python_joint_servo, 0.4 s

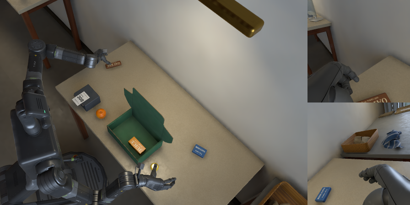R joints 27 15 14 124 10 -87 71, 540 -339 170, 71 42 -57, 50 -86 0, 96, tips 15 -12 123, 21 106 124, 4 106 125, -13 107 122, -28 104 102. L joints 89 81 -96 109 35 -77 143, 499 521 84, 57 0 -82, 0 -100 0, 44, tips 15 -7 124, 15 -87 125, 6 -44 74, -10 -40 66, -22 -39 60. Torso joints 247. Base. Camera 270 -662 1568, 23 45 -86, 93 -37 6
right.servo_j([0.470, 0.267, 0.248, 2.172, 0.173, -1.513, 1.239])
right.gripper.move(0.096)
right.move_thumb(0.015, -0.012, 0.123)
right.move_index(0.021, 0.106, 0.124)
right.move_middle(0.004, 0.106, 0.125)
right.move_ring(-0.013, 0.107, 0.122)
right.move_little(-0.028, 0.104, 0.102)
left.servo_j([1.551, 1.408, -1.681, 1.910, 0.603, -1.342, 2.488])
left.gripper.move(0.044)
left.move_thumb(0.015, -0.007, 0.124)
left.move_index(0.015, -0.087, 0.125)
left.move_middle(0.006, -0.044, 0.074)
left.move_ring(-0.010, -0.040, 0.066)
left.move_little(-0.022, -0.039, 0.060)
torso.move(0.247)
base.move(0.000, 0.000, 0.000)

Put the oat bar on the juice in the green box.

right.servo_j([0.471, 0.267, 0.248, 2.173, 0.173, -1.514, 1.239])
left.servo_j([1.567, 1.346, -1.787, 1.836, 0.571, -1.280, 2.558])
left.gripper.move(0.037)
left.move_thumb(0.015, -0.011, 0.124)
left.move_index(0.015, -0.082, 0.125)
left.move_ring(-0.010, -0.040, 0.065)
left.move_little(-0.021, -0.039, 0.060)
